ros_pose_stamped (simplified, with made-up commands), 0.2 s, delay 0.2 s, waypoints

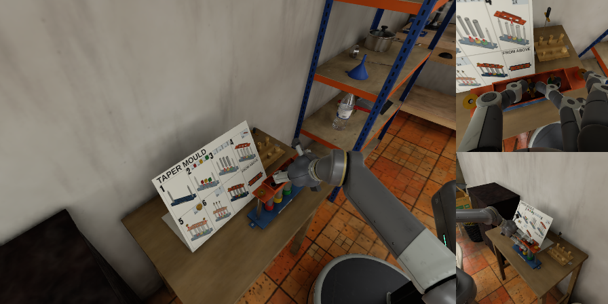R 582 -32 191, 52 -44 -74, -61 -79 4, 13, tips 0 -20 176, 30 105 171, 0 17 179, -30 107 171. Base. Camera 529 552 822, 30 -65 -69, -91 -41 -1
pose: {position: {x: 0.5823, y: -0.0317, z: 0.1906}, orientation: {x: 0.884, y: -0.293, z: 0.337, w: 0.137}}
gripper: {position: 0.0135}
thumb: {thumb_x: 0.0000, thumb_y: -0.0200, thumb_z: 0.1764}
index: {index_x: 0.0303, index_y: 0.1052, index_z: 0.1710}
middle: {middle_x: 0.0000, middle_y: 0.0168, middle_z: 0.1789}
ring: {ring_x: -0.0303, ring_y: 0.1065, ring_z: 0.1707}
base: {forward: 0.0000, left: 0.0000, turn_left: 0.000}

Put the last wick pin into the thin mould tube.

pose: {position: {x: 0.5836, y: -0.0330, z: 0.2030}, orientation: {x: 0.884, y: -0.293, z: 0.337, w: 0.137}}
gripper: {position: 0.0212}
thumb: {thumb_x: 0.0000, thumb_y: -0.0234, thumb_z: 0.1754}
index: {index_x: 0.0303, index_y: 0.1211, index_z: 0.1598}
middle: {middle_x: 0.0000, middle_y: 0.0217, middle_z: 0.1779}
ring: {ring_x: -0.0303, ring_y: 0.1219, ring_z: 0.1595}
base: {forward: 0.0002, left: 0.0000, turn_left: 0.000}
